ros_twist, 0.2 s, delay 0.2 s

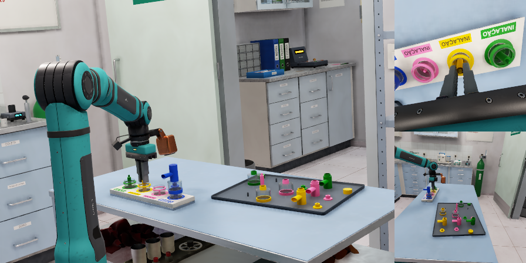R 541 271 63, 0 0 -100, 9 100 0, 12. Camera -708 -1081 530, 74 65 -17, 65 -76 -8

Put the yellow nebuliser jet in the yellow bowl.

twist: {linear: {x: -0.002, y: -0.001, z: -0.002}, angular: {x: -0.01, y: 0.00, z: 0.00}}
gripper: {position: 0.025}
